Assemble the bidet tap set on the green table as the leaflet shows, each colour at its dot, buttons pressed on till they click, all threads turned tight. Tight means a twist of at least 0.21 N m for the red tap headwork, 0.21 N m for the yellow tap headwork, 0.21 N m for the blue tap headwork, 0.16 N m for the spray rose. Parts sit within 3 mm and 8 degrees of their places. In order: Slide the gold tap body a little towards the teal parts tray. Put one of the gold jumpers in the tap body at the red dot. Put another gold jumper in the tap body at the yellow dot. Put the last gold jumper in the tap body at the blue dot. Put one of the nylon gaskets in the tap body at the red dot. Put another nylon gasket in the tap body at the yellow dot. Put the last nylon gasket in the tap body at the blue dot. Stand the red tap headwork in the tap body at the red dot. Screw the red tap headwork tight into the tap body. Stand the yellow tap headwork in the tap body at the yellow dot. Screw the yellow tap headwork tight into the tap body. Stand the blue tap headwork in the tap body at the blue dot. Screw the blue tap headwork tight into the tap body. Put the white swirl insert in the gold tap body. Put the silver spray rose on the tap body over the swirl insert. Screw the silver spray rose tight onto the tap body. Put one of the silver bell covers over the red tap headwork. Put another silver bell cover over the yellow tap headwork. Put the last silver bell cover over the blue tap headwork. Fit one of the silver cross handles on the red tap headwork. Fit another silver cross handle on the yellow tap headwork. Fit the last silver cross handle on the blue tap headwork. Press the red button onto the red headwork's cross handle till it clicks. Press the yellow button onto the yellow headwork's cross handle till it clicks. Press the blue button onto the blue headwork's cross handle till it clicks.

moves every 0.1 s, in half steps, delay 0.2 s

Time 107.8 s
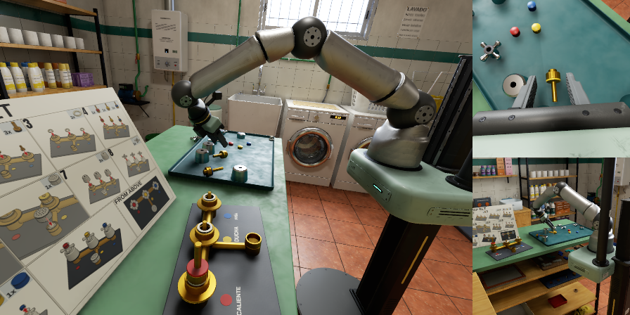C523 R488568438545576546572500430046e541480412

R510542510
R508534509
R505524505
R503514504
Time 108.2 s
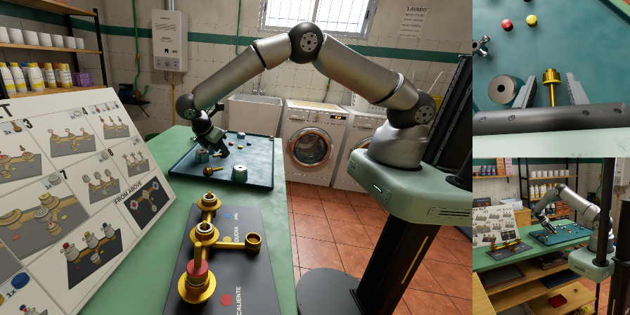C523 R490578440545576546572500430046e539484412

R500508502
hold
hold
R500500500498500500460
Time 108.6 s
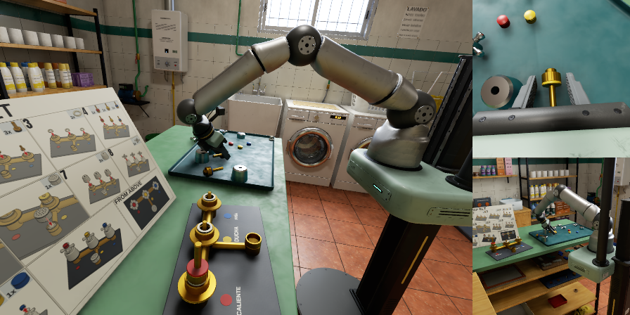C523 R491580441545576546572500430046e539485413

R500500500498500500460
R502500500500500500463
hold
R500500500
hold
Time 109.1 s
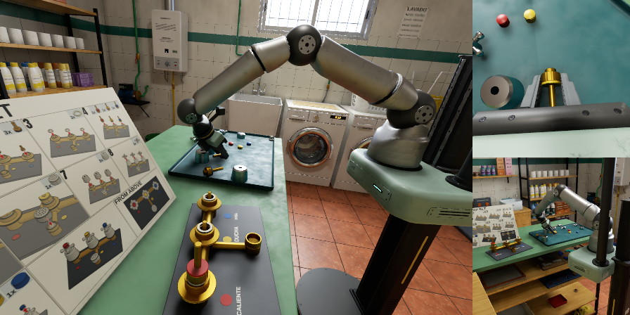C523 R491580441545577546572500430029e539484413

hold
R498478482483492497500
R500456459466484492500
R499450425460482492500
R497460393457480490500
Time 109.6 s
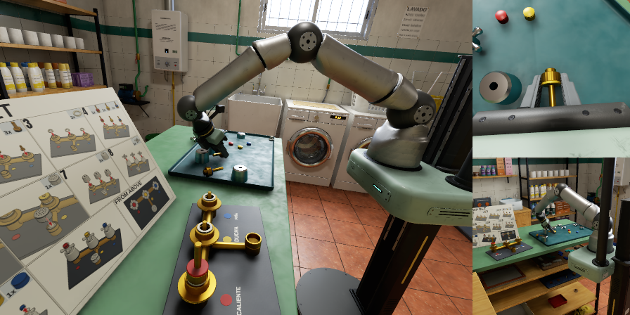C523 R491575436544581539576489436029e541480415

R498466374458478492500
R499470370456478494500
R498474368452478495500
R496476368451476498500
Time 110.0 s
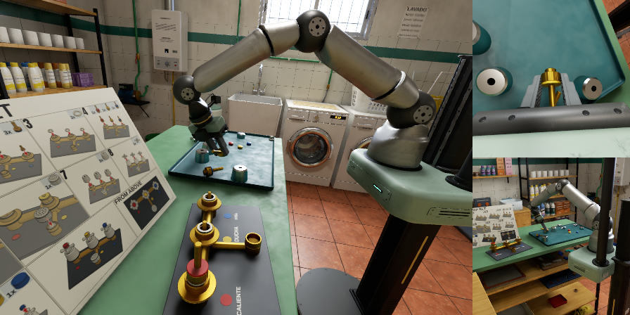C523 R490568411545588519584467456029e543475414

R496474368449474502500
R496472366449474502500
R496472368450474504500
R496474368450474506500
